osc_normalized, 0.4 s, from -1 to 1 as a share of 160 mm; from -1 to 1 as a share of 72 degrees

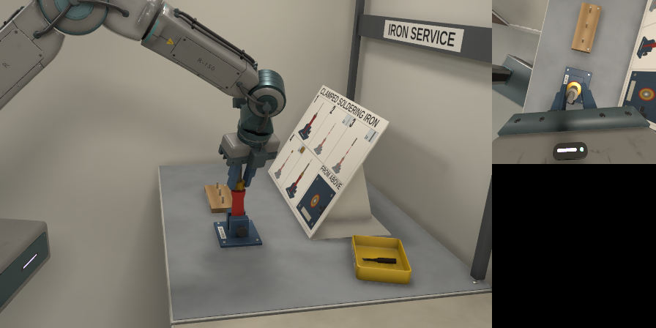R 550 315 128, -23 33 -92, 82 57 0, 26. Camera 630 -629 504, -7 94 -33, 100 8 3

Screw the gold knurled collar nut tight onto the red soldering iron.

[-0.012, 0.004, -0.002, -0.004, -0.001, -0.608, 1.00]
